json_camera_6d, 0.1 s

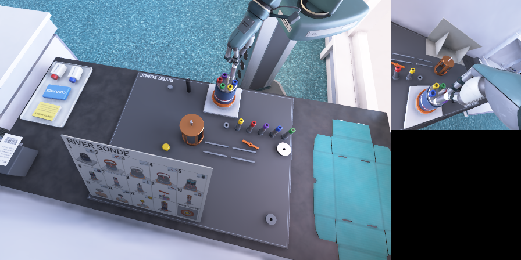R 136 -235 614, 1 37 93, -81 55 -21, 0, tips 15 40 124, 24 49 125, 6 51 123. Base. Camera 732, -2 -36 -93
{"arm": {"position": [0.136, -0.235, 0.614], "rotation": [0.591, 0.748, -0.303, -0.807, 0.554, -0.205], "gripper": 0.000, "thumb": [0.015, 0.040, 0.124], "index": [0.024, 0.049, 0.125], "middle": [0.006, 0.051, 0.123]}, "base": [0.000, 0.000, 0.000]}

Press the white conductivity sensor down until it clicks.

{"arm": {"position": [0.137, -0.233, 0.622], "rotation": [0.591, 0.747, -0.305, -0.806, 0.559, -0.196], "gripper": 0.000, "thumb": [0.016, 0.050, 0.121], "index": [0.022, 0.045, 0.124], "middle": [0.006, 0.049, 0.124]}, "base": [0.000, 0.000, 0.000]}
